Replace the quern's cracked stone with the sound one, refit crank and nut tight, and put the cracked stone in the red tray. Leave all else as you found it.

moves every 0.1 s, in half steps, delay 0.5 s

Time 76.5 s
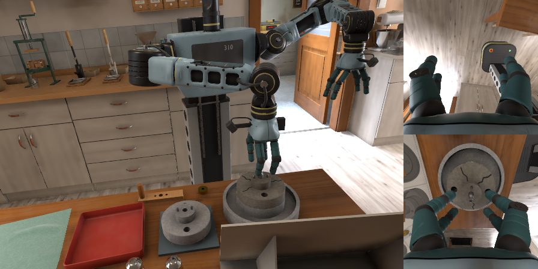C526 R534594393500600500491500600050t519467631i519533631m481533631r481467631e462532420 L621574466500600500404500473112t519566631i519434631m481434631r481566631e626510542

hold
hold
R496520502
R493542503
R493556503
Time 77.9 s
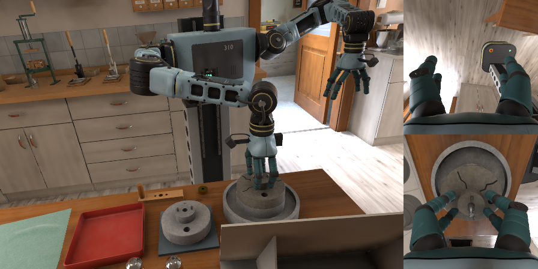C526 R533606393500600500491500600050t519467631i519533631m481533631r481467631e462538420 L622574466500600500404500473112t519566631i519434631m481434631r481566631e626510542

Ri500495500m500495500r500505500
Rt500504500i500495500m500495500r500505500
Rt500504500i500495500m500500501r500505500
Rt500504500i500495500m500501500r500505500
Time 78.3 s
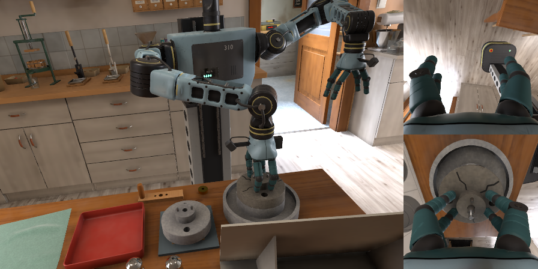C526 R533607393500600500491500600050t519467631i519533631m481532631r481467631e462539420 L622574466500600500404500473112t519566631i519434631m481434631r481566631e626510542

Rt500504501i500495500r500500499
Rt500504501i500500499r500499500
Rt500505500
Rt500510497i500483495m500483496r500518496
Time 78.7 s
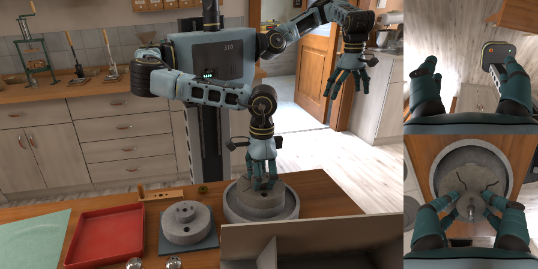C526 R533607393500600500491500600036t519474631i519526631m481528631r481473631e462539420 L622574466500600500404500473112t519566631i519434631m481434631r481566631e626510542

Rt500518492i500469487m500469489r500531488
R498498503t500519491i500466485m500467487r500532486
R498494503i500468486
R498474503e498486499
R498452503t499519492i500467485m500468486r500533485e497474501
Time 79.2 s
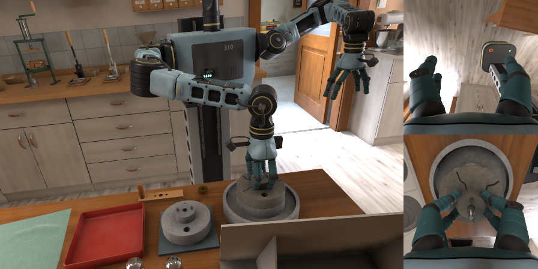C526 R533607393500600500491500600033t519477632i519526631m481529631r481473631e462539420 L622574466500600500404500473112t519566631i519434631m481434631r481566631e626510542

R499426502t499522490i500463481m500464483r500537481e497464501
R498406503t499524489i500460478m500461480r500540478e499458502
R498402503t500526487i500459476m500459478r500541476e498458503
R492406505e496464502
R469418511e471466501
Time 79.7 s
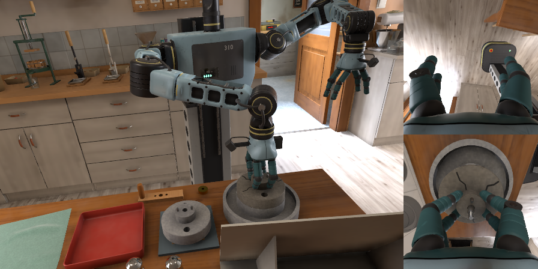C526 R533607393500600500491500600027t519480630i519523630m481526631r481476631e462539420 L622574466500600500404500473112t519566631i519434631m481434631r481566631e626510542

R438434520e439472500
R399456533e396478504
R369474543e370488511
R352488552t499525488i500459477e355492525
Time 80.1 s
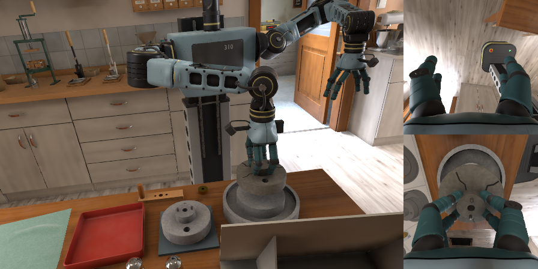C526 R533594393500600500491500600026t519480630i519522630m481525631r481476631e461532420 L622574466500600500404500473112t519566631i519434631m481434631r481566631e626510542

R346494554e351502539
R347496556e354508553
R347494556e359512567
R347494556e363512584
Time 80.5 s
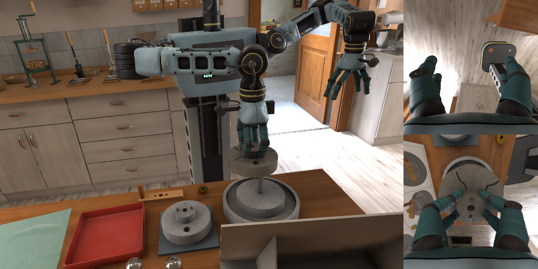C526 R525583396500600499491501600026t520480630i519522630m481525631r481476631e452527420 L622574466500600500404500473112t519566631i519434631m481434631r481566631e626510542

R347494556
R347494556
R348494554
R353496554
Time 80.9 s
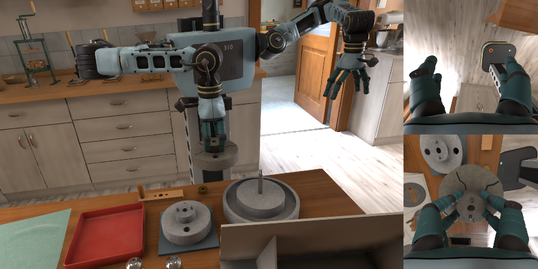C526 R500583405501600499491501600026t520480630i519522630m481525631r481476631e426527426 L621574466500600500404500473112t519566631i519434631m481434631r481566631e626510542

R362496551
R388496543
R418494533
R454494521
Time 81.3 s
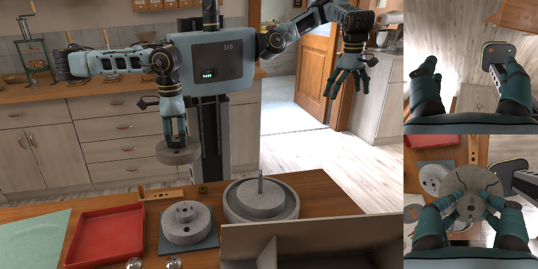C526 R474583413501600499491502600026t520480630i519522630m481525631r481476631e403531442 L621574466500600500404500473112t519566631i519434631m481434631r481566631e626510542

hold
R495494504502500501500
hold
hold
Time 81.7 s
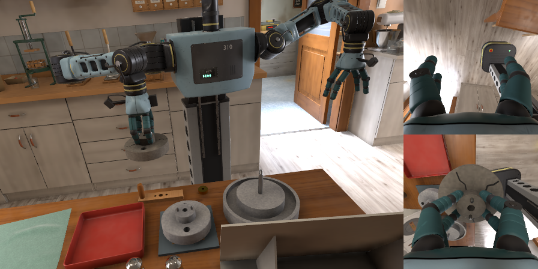C526 R451583421501600499491501600026t520480630i519522630m481525631r481476631e388537466 L621574466500600500404500473112t519566631i519434631m481434631r481566631e626510542

Rt499524489i501459477m501459478r501542476
hold
Ri501459477m501459478r501542476
R505492503i501459477m501459478r501542476
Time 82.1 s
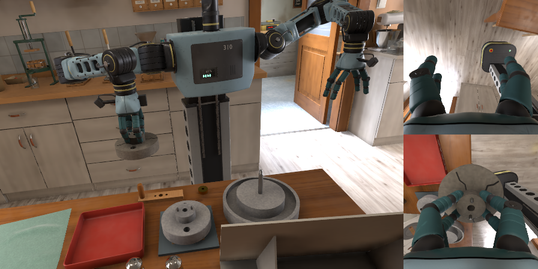C526 R445583424500600500491500600026t520480630i519522630m481525631r481476631e387539472 L621574466500600500404500473112t519566631i519434631m481434631r481566631e626510542

Ri501459477m501459478r501542476
Ri501459477m501459478r501542476
Ri501459477m501459478r501542476
Ri501459477m501459478r501542476
Ri501459477m501459478r501542476
Ri501459477m501459478r501542476
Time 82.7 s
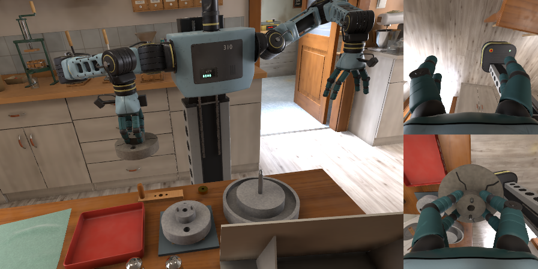C526 R445583424500600500491500600026t520480630i519522630m481525631r481476631e387539472 L621574466500600500404500473112t519566631i519434631m481434631r481566631e626510542

Ri501459477m501459478r501542476 B500496495
Rt498524489i501459476m502459477r501542475 B499485482
Ri502459477m502459478r502542476 B497470465
Ri502459476m502459477r502542475 B495457449
Ri502459477m502459478r502542476 B494449439
Ri502459477m502459478r502542476 B494447438
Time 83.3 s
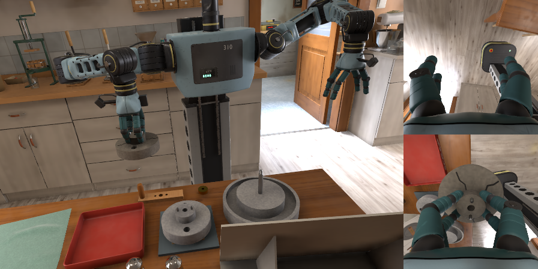C526 R445583424500600500491500600026t520480630i519522630m481525631r481476631e387539472 L621574466500600500404500473112t519566631i519434631m481434631r481566631e626510542

Ri502459477m502459477r502542475 B494452444
Ri502459477m502459477r502542475 B495463456
Ri502459477m502459477r502542475 B497478473
Ri502459477m502459477r502542475
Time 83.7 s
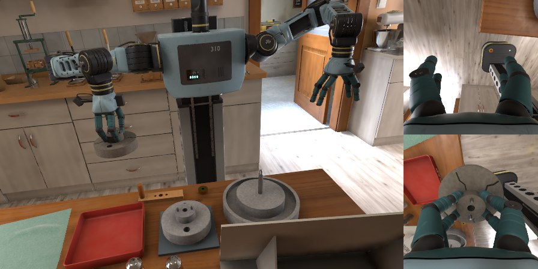C526 R416583431500600500505500600026t519480630i519522630m481525631r481476631e364539487 L596574448500600500401500487112t519566631i519434631m481434631r481566631e611510523

Ri502459477m502459477r502542475
Ri502459477m502459477r502542475
Ri502459477m502459477r502542475
Ri502459477m502459477r502542475
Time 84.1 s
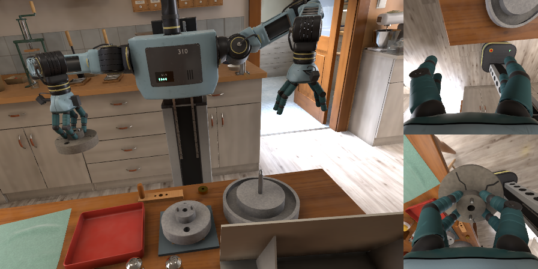C526 R389583441501600500517500599026t519480630i519522630m481525631r481476631e347539501 L569573436501600500400501499112t519566631i519434631m481434631r481566631e597510509

Ri502459477m502459477r502542475
Ri502459477m502459477r502542475
Ri502459477m502459477r502542475
Ri502459477m502459477r502542475
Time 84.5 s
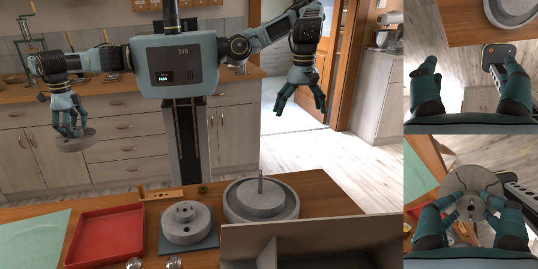C526 R390583441500600500518500598026t519480630i519522630m481525631r481476631e345539503 L570574435500600500400500500112t519566631i519434631m481434631r481566631e595510507

Ri502459477m502459477r502542475
Ri502459477m502459477r502542475
Ri502459477m502459477r502542475
Ri502459477m502459477r502542475
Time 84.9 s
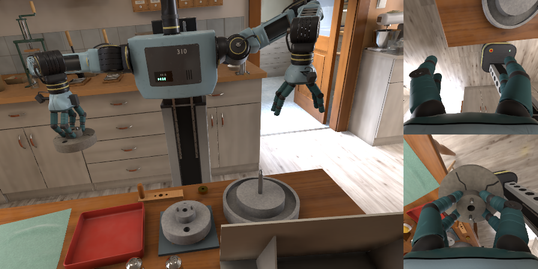C526 R389583441500600500518500598026t519480630i519522631m481525631r481476631e345539503 L569574435500600500400500500112t519566631i519434631m481434631r481566631e595510507

Ri502459477m502459477r502542475 Le514532497
Ri502459477m502459477r502542475 Le524562496
Ri502459477m502459477r502542475 Le527582491
Ri502459477m502459477r502542475 Le524582489
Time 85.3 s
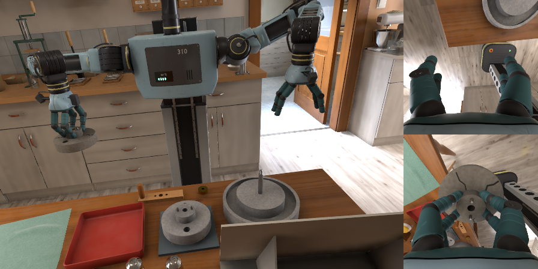C526 R389583441500600500518500598026t519480630i519522631m481525631r481476631e345539503 L570574435500600500400500500112t519566631i519434631m481434631r481566631e595510507

Ri502459477m502459477r502542475 Le517570487
Ri502459477m502459477r502542475 Le513560487
Ri502459477m502459477r502542475 Le508548486
Ri502459477m502459477r502542475 Le506538487
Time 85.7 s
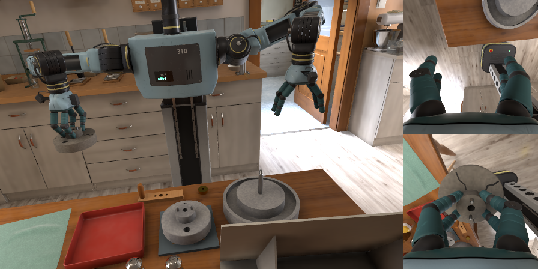C526 R389583441500600500518500598026t519480630i519522631m481525631r481476631e345539503 L570574435500600500400500500112t519566631i519434631m481434631r481566631e596515507

Ri502459477m502459477r502542475 Le505532489
Ri502459477m502459477r502542475 Le505528492
Ri502459477m502459477r502542475
Ri502459477m502459477r502542475e499496497 Le503522492
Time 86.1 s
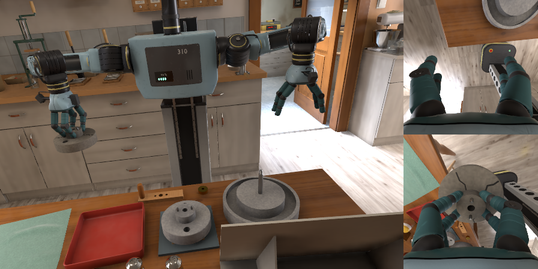C526 R389583441500600500518500598026t519480630i519522631m481525631r481476631e345539503 L570574435500600500400500500112t519566631i519434631m481434631r481566631e600529505

Ri502459477m502459477r502542475
Ri502459477m502459477r502542475e499496497 L494500499t500490500i500510500m500510500r500490500e501520484
Rt499524490i502459477m502459477r502542475 L475504484t500488500i500512500m500512500r500488500e502508466
Ri502459477m502459477r502542475e501502498 L449510468t500489500i500511500m500511500r500489500e499504468
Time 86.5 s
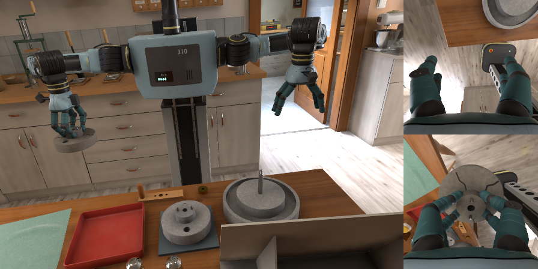C526 R389583441500600500518500598026t519480630i519522631m481525631r481476631e345539503 L570574435500600500400500500112t519566631i519434631m481434631r481566631e600533504

Ri502460477m502459477r502542475e498504496 L420516447t500489500i500511500m500511500r500489500e492494408
Rt499524489i502460477m502459477r502542475 L396520433t500489500i500511500m500511500r500489500
Ri502460477m502459477r502542475 L382522421t500489500i500511500m500511500r500489500
Ri502460477m502459477r502542475 L376522420t500489500i500511500m500511500r500489500
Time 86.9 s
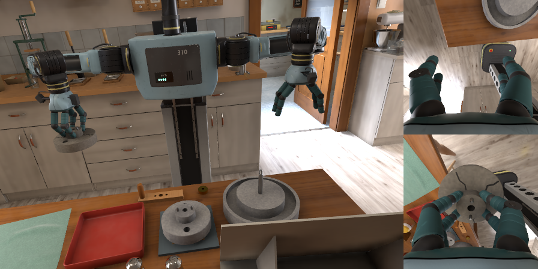C526 R389583441500600500518500598026t519480630i519522631m481525631r481476631e345538503 L569574435500600500400500500106t519560632i519439632m481439632r481561632e601536503

Ri502460477m502459476r502542474 L374522419t500489500i500511500m500511500r500489500
Ri502460477m502459476r502542474e498500496 L373522421t500496500i500510500m500510500r500490500e432476375
Ri502460477m502459476r502542474 L373524421t500496500i500504500m500504500r500496500e422470383
Ri502460477m502459476r502542474 L377522418t500499500e411474390
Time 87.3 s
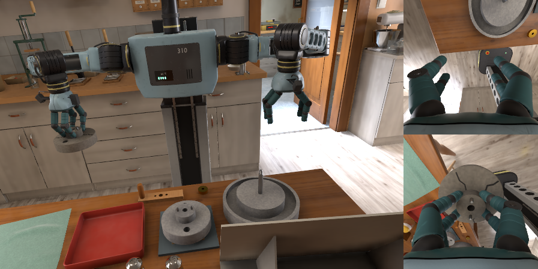C526 R389583441500600500518500598026t519480630i519522631m481525631r481476631e345539503 L555577425500600501400500500078t519546631i519452631m481452631r481548632e600536489

Ri502460477m502459476r502542474 L377522418t500492499i500509499m500509499r500491499e398494396
Ri502460477m502459476r502542474 L377522418t500498500i500503500m500503500r500498500
Ri502460477m502459476r502542474 L376526420
Ri502460477m502459476r502542474 L377528421i500498500m500498500r500502500
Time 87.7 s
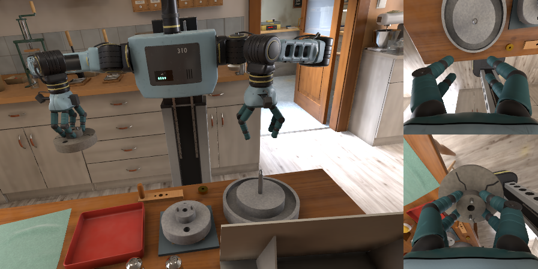C526 R389583441500600500518500598026t519480630i519522631m481525631r481476631e345539503 L531582409500600502400500500055t519536631i519464632m481465632r481535632e587536460

Ri502460477m502459476r502542474 L379538422
Ri502460477m502459476r502542474 L386550426
Ri502460477m502459476r502542474 L401570436
Ri502460477m502459476r502542474 L425580451
